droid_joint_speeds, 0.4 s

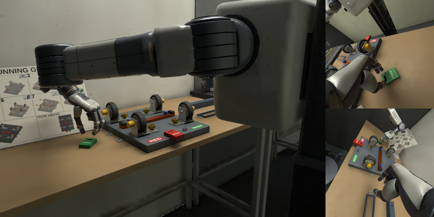R joints 123 90 -117 126 112 -62 -31, 397 -293 990, 1 0 -100, 45 89 1, 15, tips 15 26 124, 15 68 125, 6 44 75, -10 40 66, -21 39 59. L joints 83 29 -94 55 122 -99 -119, 572 204 869, -1 0 -100, 82 57 -1, 30, tips 15 -24 124, 24 -69 126, 6 -69 126, -10 -40 66, -22 -39 59. Torso joints 653. Base. Camera -196 636 1164, 66 -70 -25, -73 -68 -2

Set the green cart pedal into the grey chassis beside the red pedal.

[0.00, 0.00, 0.00, 0.00, 0.00, 0.00, 0.00, 0.84, 0.000, 0.000, 0.000, 0.000, 0.000, 0.000, 0.000, 0.000, 0.000, 0.000, 0.000, 0.000, 0.000, 0.000, 0.000, 0.00, 0.00, 0.00, -0.01, 0.00, 0.00, 0.00, 0.58, 0.001, 0.023, -0.001, 0.001, -0.022, 0.000, 0.000, -0.022, -0.001, 0.000, 0.000, 0.000, 0.000, 0.000, 0.000, 0.000, 0.000, 0.000, 0.000]
